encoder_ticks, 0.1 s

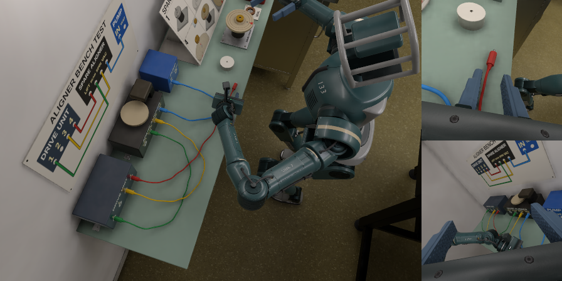R joints 80 31 -18 132 -108 83 59, 371 -64 399, 62 77 -13, 68 -62 -39, 110. L joints 100 53 -110 115 -49 35 -53, 414 59 45, 2 -79 -62, -100 -2 -1, 29. Torso joints 317. Base. Camera 312 725 1229, 10 -36 -93, -95 -30 2
2953,2398,1840,3545,816,2992,2722,110,3189,2655,797,3355,1489,2449,1439,29,317,0,0,2048

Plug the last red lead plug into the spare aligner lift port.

2952,2399,1841,3544,817,2992,2721,110,3189,2639,795,3351,1483,2438,1450,29,317,0,0,2048
